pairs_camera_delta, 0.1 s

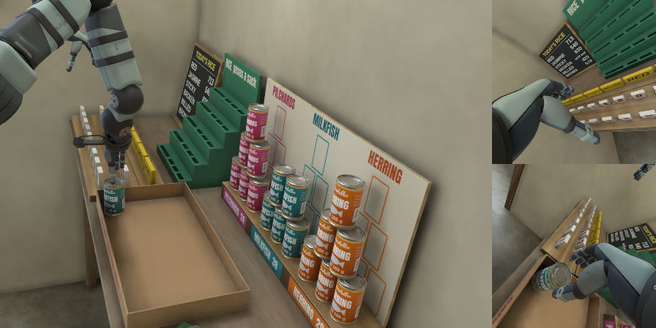R -339 22 1171, -10 90 42, -25 -43 87, 63, tips 13 2 104, 18 78 106, 3 78 106, -11 78 102. L -475 -286 1350, -11 90 42, -61 27 -75, 81, tips 13 10 103, 18 -89 104, 3 -89 105, -11 -90 102. Base. Camera 669, 11 -90 -42

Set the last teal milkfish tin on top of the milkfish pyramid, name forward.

R: position x=+0 y=+9 z=+5 rotation rx=+0.0 ry=-0.5 rz=-0.2 grip=-5 thumb thumb_x=+0 thumb_y=+4 thumb_z=+0 index index_x=+0 index_y=-1 index_z=+0 middle middle_x=+0 middle_y=-3 middle_z=+0 ring ring_x=+0 ring_y=-3 ring_z=+0 | L: position x=+0 y=+0 z=+0 | base forward=+0 left=+0 turn_left=+0.0
